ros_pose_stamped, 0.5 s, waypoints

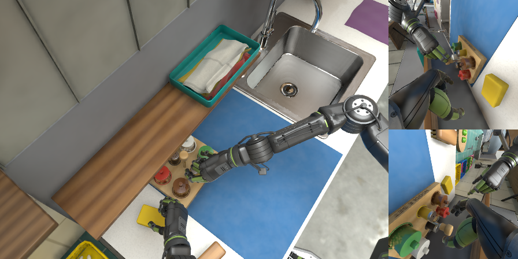R 643 -11 141, 81 -5 -58, -4 99 -13, 61, tips 15 9 125, 24 85 125, 6 85 126, -10 40 66, -22 39 59. L 631 181 154, 79 10 -61, -13 99 0, 45, tips 15 -6 124, 15 -88 126, 6 -44 74, -10 -40 66, -22 -39 60. Base. Camera 427 283 1038, 29 -38 -88, -79 -61 0
right_pose: {position: {x: 0.6429, y: -0.0110, z: 0.1412}, orientation: {x: -0.046, y: 0.889, z: -0.051, w: 0.453}}
right_gripper: {position: 0.0608}
right_thumb: {thumb_x: 0.0149, thumb_y: 0.0093, thumb_z: 0.1246}
right_index: {index_x: 0.0238, index_y: 0.0851, index_z: 0.1252}
right_middle: {middle_x: 0.0062, middle_y: 0.0850, middle_z: 0.1255}
right_ring: {ring_x: -0.0096, ring_y: 0.0397, ring_z: 0.0661}
right_little: {little_x: -0.0215, little_y: 0.0393, little_z: 0.0594}
left_pose: {position: {x: 0.6314, y: 0.1810, z: 0.1543}, orientation: {x: -0.057, y: 0.895, z: 0.030, w: 0.441}}
left_gripper: {position: 0.0450}
left_thumb: {thumb_x: 0.0148, thumb_y: -0.0060, thumb_z: 0.1242}
left_index: {index_x: 0.0149, index_y: -0.0883, index_z: 0.1257}
left_middle: {middle_x: 0.0060, middle_y: -0.0437, middle_z: 0.0744}
left_ring: {ring_x: -0.0097, ring_y: -0.0401, ring_z: 0.0661}
left_little: {little_x: -0.0215, little_y: -0.0388, little_z: 0.0600}
base: {forward: 0.0000, left: 0.0000, turn_left: 0.000}

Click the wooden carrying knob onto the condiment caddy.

right_pose: {position: {x: 0.6095, y: -0.0375, z: 0.1585}, orientation: {x: -0.031, y: 0.892, z: -0.047, w: 0.449}}
right_gripper: {position: 0.0763}
right_thumb: {thumb_x: 0.0148, thumb_y: 0.0004, thumb_z: 0.1247}
right_index: {index_x: 0.0238, index_y: 0.0935, index_z: 0.1253}
right_middle: {middle_x: 0.0063, middle_y: 0.0933, middle_z: 0.1255}
right_ring: {ring_x: -0.0096, ring_y: 0.0398, ring_z: 0.0662}
right_little: {little_x: -0.0214, little_y: 0.0393, little_z: 0.0589}
left_pose: {position: {x: 0.6086, y: 0.1838, z: 0.1695}, orientation: {x: -0.057, y: 0.895, z: 0.031, w: 0.441}}
left_gripper: {position: 0.0556}
left_thumb: {thumb_x: 0.0148, thumb_y: 0.0022, thumb_z: 0.1242}
left_index: {index_x: 0.0147, index_y: -0.0952, index_z: 0.1257}
left_middle: {middle_x: 0.0060, middle_y: -0.0437, middle_z: 0.0745}
left_ring: {ring_x: -0.0098, ring_y: -0.0404, ring_z: 0.0657}
left_little: {little_x: -0.0213, little_y: -0.0388, little_z: 0.0601}
base: {forward: 0.0000, left: -0.0002, turn_left: 0.000}
